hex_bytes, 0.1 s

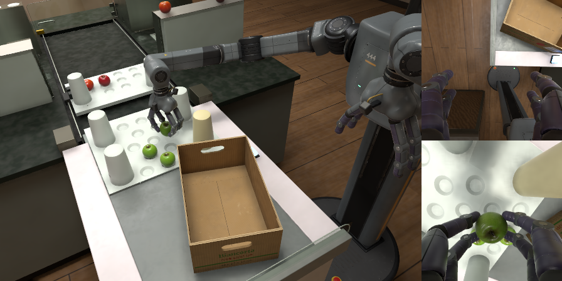R -219 850 1078, 0 100 0, 85 0 -52, 42, tips 23 -31 175, 22 30 175, -22 31 175, -22 -31 175. L 371 534 588, 0 100 0, -48 0 88, 151, tips 22 88 176, 22 -88 176, -22 -88 176, -22 88 176. Camera 958, -3 65 76, 100 4 0

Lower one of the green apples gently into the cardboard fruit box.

7F680974F800800800D28800800800800800800800800800800800800800800800800800800000800800800800800800800800800800800800
